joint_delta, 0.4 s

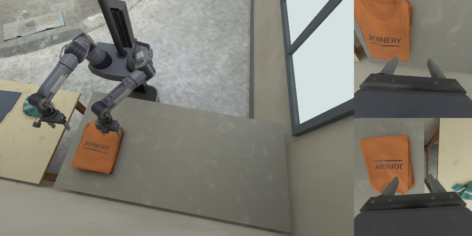R joints -38 66 -75 59 -133 -70 -17, 662 -163 1090, 25 -1 -97, -1 -100 1, 80. L joints 9 56 47 58 -63 77 -148, 664 142 1090, 26 -1 -97, 0 100 -1, 80. Torso joints 593. Base. Camera 913 522 2069, -38 -1 -92, -12 99 4

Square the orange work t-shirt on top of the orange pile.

R478490490537496499512510 L511479500537512503534510 B500500500
